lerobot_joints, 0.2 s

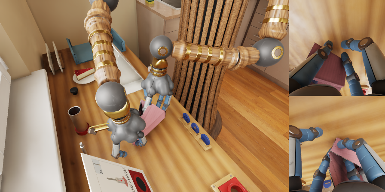R joints 17 65 -94 53 80 -79 -134, 755 -88 52, -18 4 -98, -97 13 19, 73, tips 0 -60 179, 14 1 177, -1 33 190, -18 2 180. L joints 20 30 -76 97 22 -98 55, 580 -71 64, 16 -1 -99, -98 9 -16, 68, tips 0 28 179, 25 -4 188, 2 -60 180, -31 0 189. Torso joints 548. Base. Camera 1064 135 646, -64 -34 -69, -44 90 -4
{"right_j1.pos": 16.8, "right_j2.pos": 64.9, "right_j3.pos": -94.4, "right_j4.pos": 52.9, "right_j5.pos": 80.3, "right_j6.pos": -78.5, "right_j7.pos": -134.3, "right_grip.pos": 37, "right_thumb_x.pos": 0.0, "right_thumb_y.pos": -59.6, "right_thumb_z.pos": 179.2, "right_index_x.pos": 13.8, "right_index_y.pos": 1.2, "right_index_z.pos": 177.4, "right_middle_x.pos": -1.0, "right_middle_y.pos": 32.8, "right_middle_z.pos": 189.5, "right_ring_x.pos": -17.9, "right_ring_y.pos": 1.8, "right_ring_z.pos": 179.6, "left_j1.pos": 19.9, "left_j2.pos": 30.5, "left_j3.pos": -76.0, "left_j4.pos": 97.1, "left_j5.pos": 22.2, "left_j6.pos": -98.0, "left_j7.pos": 55.0, "left_grip.pos": 35, "left_thumb_x.pos": 0.0, "left_thumb_y.pos": 27.8, "left_thumb_z.pos": 179.2, "left_index_x.pos": 24.9, "left_index_y.pos": -4.1, "left_index_z.pos": 188.4, "left_middle_x.pos": 2.1, "left_middle_y.pos": -59.9, "left_middle_z.pos": 180.5, "left_ring_x.pos": -31.3, "left_ring_y.pos": -0.3, "left_ring_z.pos": 189.5, "t1.pos": 548.4, "forward.pos": 0.0, "left.pos": 0.0, "turn_left.pos": 0.0}

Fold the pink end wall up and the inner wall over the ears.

{"right_j1.pos": 17.0, "right_j2.pos": 64.9, "right_j3.pos": -94.5, "right_j4.pos": 53.4, "right_j5.pos": 80.1, "right_j6.pos": -78.4, "right_j7.pos": -134.1, "right_grip.pos": 37, "right_thumb_x.pos": 0.0, "right_thumb_y.pos": -59.5, "right_thumb_z.pos": 179.2, "right_index_x.pos": 11.6, "right_index_y.pos": 1.2, "right_index_z.pos": 176.5, "right_middle_x.pos": -1.0, "right_middle_y.pos": 33.1, "right_middle_z.pos": 189.1, "right_ring_x.pos": -14.6, "right_ring_y.pos": 1.8, "right_ring_z.pos": 178.1, "left_j1.pos": 19.9, "left_j2.pos": 30.5, "left_j3.pos": -76.0, "left_j4.pos": 97.3, "left_j5.pos": 22.2, "left_j6.pos": -98.2, "left_j7.pos": 55.1, "left_grip.pos": 35, "left_thumb_x.pos": 0.0, "left_thumb_y.pos": 25.8, "left_thumb_z.pos": 178.2, "left_index_x.pos": 32.0, "left_index_y.pos": -5.5, "left_index_z.pos": 189.8, "left_middle_x.pos": -7.9, "left_middle_y.pos": -61.9, "left_middle_z.pos": 177.5, "left_ring_x.pos": -31.8, "left_ring_y.pos": -1.7, "left_ring_z.pos": 189.5, "t1.pos": 548.4, "forward.pos": 0.0, "left.pos": 0.0, "turn_left.pos": 0.0}
